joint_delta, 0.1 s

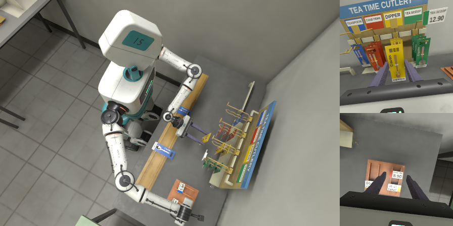R joints 94 57 -104 56 98 -74 4, 566 -527 77, 14 -1 -99, -11 -99 0, 74. L joints 87 -5 -110 99 11 -94 110, 543 -114 172, 96 -12 -26, -12 -99 0, 54. Torso joints 297. Base. Camera 385 -461 1311, -7 35 -93, 94 34 5

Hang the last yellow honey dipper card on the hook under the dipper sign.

R501501500502499500501500 L494471461458448497534497 B500500500
